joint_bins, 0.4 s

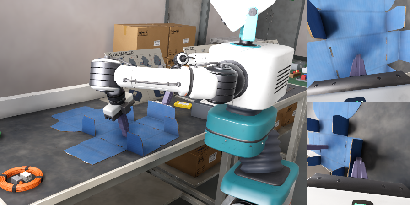R joints 78 56 -85 102 -78 67 -136, 463 -168 852, 2 45 -89, -3 -89 -45, 0. L joints 92 38 -108 96 105 -56 49, 475 93 815, -1 -36 -93, -3 -93 36, 0. Torso joints 312. Base. Camera -281 1076 1350, 52 -80 -30, -83 -56 7

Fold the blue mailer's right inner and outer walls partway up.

125 125 119 126 118 122 129 0 128 128 128 128 128 128 128 0 128 128 128 128
